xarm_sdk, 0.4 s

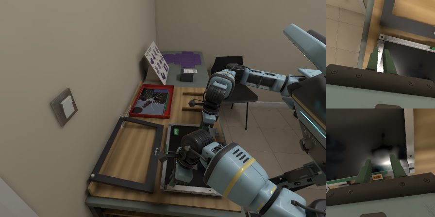R 561 -97 89, 16 -1 -99, -1 -100 0, 44. L 689 186 92, 32 1 -95, 0 -100 -1, 13. Base. Camera 679 535 656, 9 -81 -57, -99 -10 -2
right.set_servo_cartesian([561.3, -96.5, 88.9, 179.7, -9.0, -0.5])
right.set_gripper_position(338)
left.set_servo_cartesian([689.1, 185.5, 91.5, -179.6, -18.8, -0.1])
left.set_gripper_position(100)
base.move(0.0, 0.0, 0.0)

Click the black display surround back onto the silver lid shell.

right.set_servo_cartesian([650.4, -135.3, 89.3, 179.8, -22.5, -0.6])
left.set_servo_cartesian([721.7, 185.6, 92.3, -179.7, -29.2, -0.1])
left.set_gripper_position(255)
